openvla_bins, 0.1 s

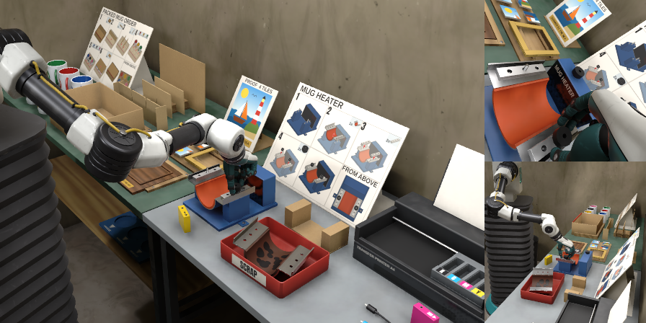R -19 65 1645, 0 88 47, 31 -45 84, 30, tips 15 24 125, 23 69 126, 6 70 125, -10 41 66, -22 39 59. Base. Camera 952, 0 -88 -48

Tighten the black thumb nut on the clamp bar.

128 128 128 128 107 116 81 128 128 128 128 128 128 128 128 128 128 128 128 128 128 128 128 128 128
